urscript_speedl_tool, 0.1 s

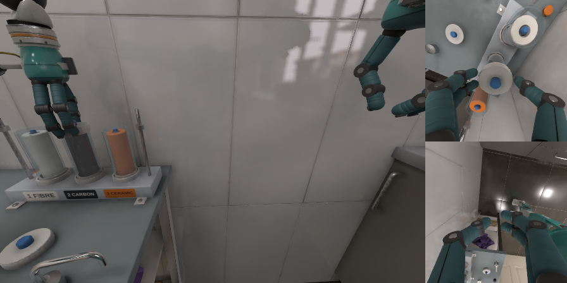R 248 32 213, 1 100 0, 26 0 -97, 16, tips 0 -17 145, 12 16 147, -12 16 147. L -315 99 326, 2 100 1, -47 0 88, 62, tips 0 40 145, 12 -39 146, -12 -39 146. Base. Camera 1075, 0 39 92, 100 0 0

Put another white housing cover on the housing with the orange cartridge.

speedl(in_tool([0.000, 0.000, 0.000, 0.00, 0.00, 0.00]), a=5) # right
rq_move(223) # right
set_thumb([0.000, 0.000, 0.000]) # right
set_index([0.000, 0.000, 0.000]) # right
set_middle([0.000, 0.000, 0.000]) # right
speedl(in_tool([0.004, -0.009, -0.098, 0.00, 0.00, 0.00]), a=5) # left
rq_move(117) # left
set_thumb([0.000, 0.051, -0.001]) # left
set_index([0.000, -0.045, 0.000]) # left
set_middle([0.000, -0.045, 0.000]) # left
set_base([0.000, 0.000, 0.00])
